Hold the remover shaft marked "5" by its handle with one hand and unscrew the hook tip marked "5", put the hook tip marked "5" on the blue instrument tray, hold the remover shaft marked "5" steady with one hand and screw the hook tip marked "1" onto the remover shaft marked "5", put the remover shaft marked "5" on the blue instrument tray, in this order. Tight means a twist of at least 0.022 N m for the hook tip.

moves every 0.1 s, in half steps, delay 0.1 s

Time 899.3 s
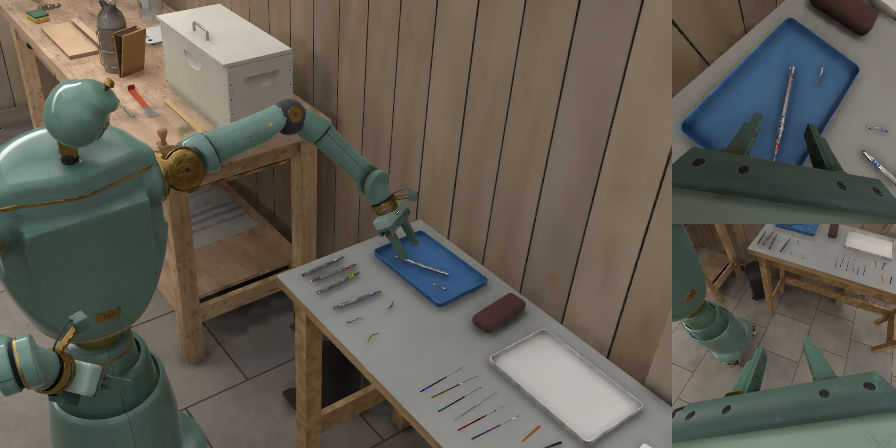C535 R411744479540575554590481460050e338723497 L555809670550582472451501413059e472717686

L473416514
L470414515
L470418515
L481448512
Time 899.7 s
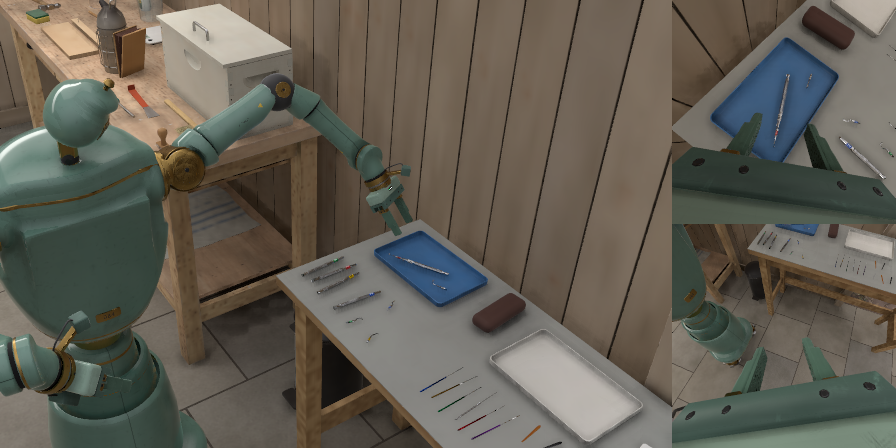C535 R411744479540575554590481460050e338723497 L549792673551582473452501413059e464702688

L492480505
hold
hold
hold
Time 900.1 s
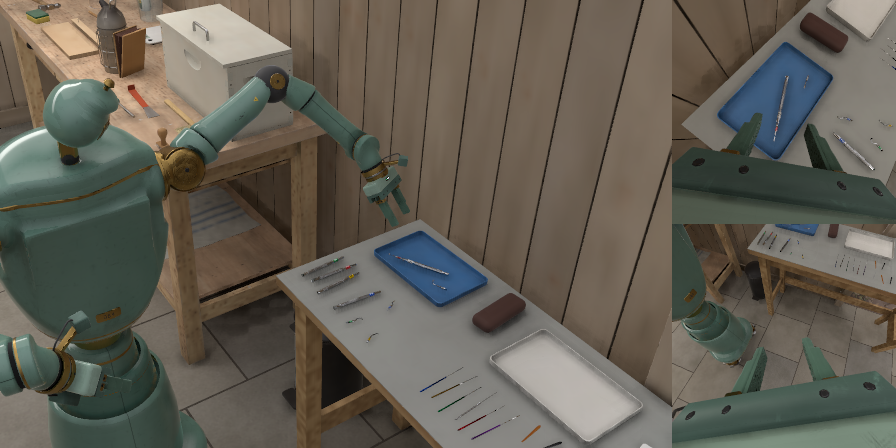C535 R411744479540575554590481460050e338723497 L548789674550582472451500413059e463700688

hold
hold
L499500502
hold
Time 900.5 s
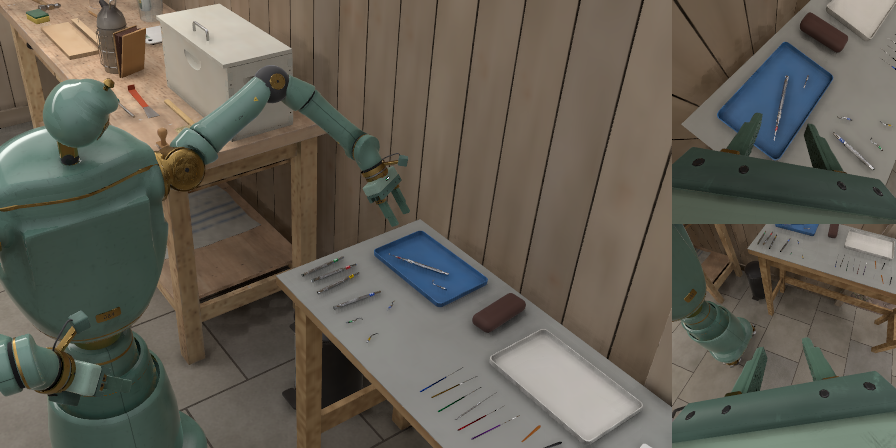C535 R411744479540575554590481460050e338723497 L548789674550582472451500413059e463700688

hold
hold
hold
hold
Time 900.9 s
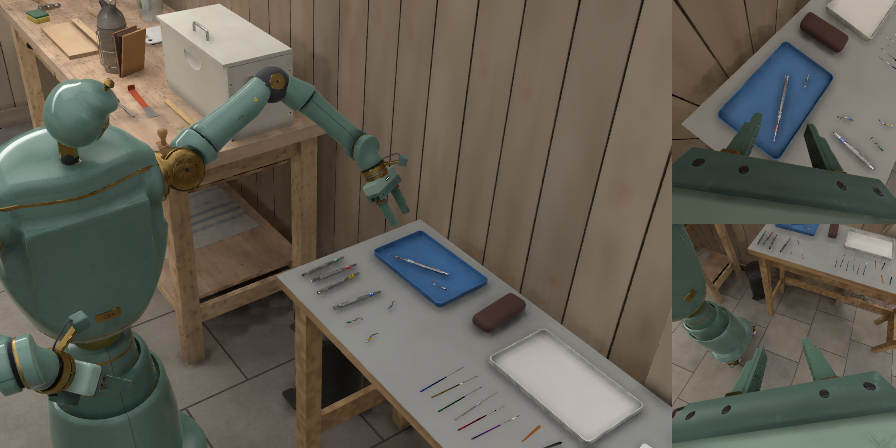C535 R411744479540575554590481460050e338723497 L548789674550582472451500413059e463700688

done
